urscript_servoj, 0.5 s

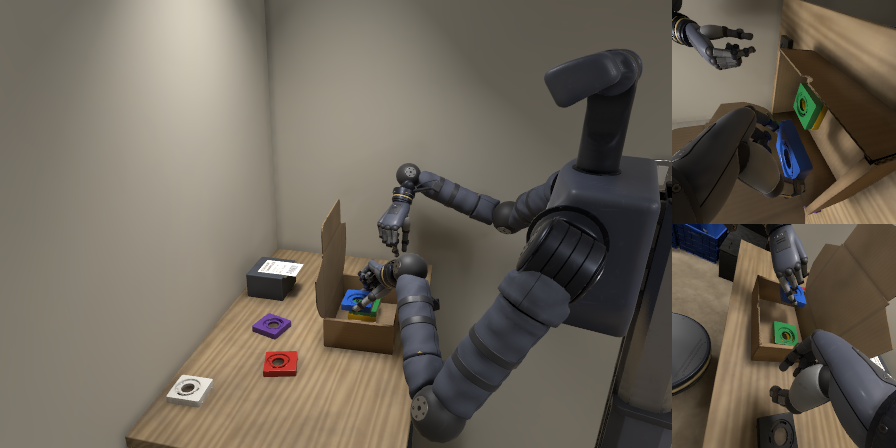R joints 40 37 -22 86 84 -99 -50, 513 -241 981, -16 3 -99, 17 99 0, 13, tips 15 27 124, 15 66 125, 6 43 74, -10 40 66, -21 39 60. L joints 24 20 -47 119 10 -68 -32, 511 17 958, 68 18 -71, -26 96 0, 48, tips 15 -4 125, 15 -89 126, 6 -45 62, -10 -42 56, -22 -41 51. Torso joints 761. Base. Camera 31 1006 1618, 45 -81 -39, -87 -48 0
servoj([0.6983, 0.6534, -0.3910, 1.4991, 1.4654, -1.7288, -0.8813]) # right
rq_move(222) # right
set_thumb([0.015, 0.027, 0.124]) # right
set_index([0.015, 0.066, 0.125]) # right
set_middle([0.006, 0.043, 0.074]) # right
set_ring([-0.010, 0.040, 0.066]) # right
set_little([-0.021, 0.039, 0.060]) # right
servoj([0.4176, 0.3458, -0.8226, 2.0800, 0.1769, -1.1787, -0.5544]) # left
rq_move(127) # left
set_thumb([0.015, -0.004, 0.125]) # left
set_index([0.015, -0.089, 0.126]) # left
set_middle([0.006, -0.045, 0.062]) # left
set_ring([-0.010, -0.042, 0.056]) # left
set_little([-0.022, -0.041, 0.051]) # left
set_torso([0.761])
set_base([0.000, 0.000, 0.0000])

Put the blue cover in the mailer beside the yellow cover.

servoj([0.6984, 0.6531, -0.3912, 1.4983, 1.4653, -1.7287, -0.8818]) # right
rq_move(223) # right
set_index([0.015, 0.067, 0.125]) # right
set_middle([0.006, 0.044, 0.075]) # right
set_ring([-0.010, 0.041, 0.066]) # right
set_little([-0.021, 0.039, 0.059]) # right
servoj([0.3272, 0.3421, -0.8382, 1.9766, 0.0872, -1.0269, -0.5529]) # left
rq_move(168) # left
set_thumb([0.016, -0.024, 0.124]) # left
set_index([0.017, -0.070, 0.125]) # left
set_middle([0.006, -0.045, 0.063]) # left
set_little([-0.021, -0.041, 0.051]) # left
set_base([0.000, 0.000, 0.0002])
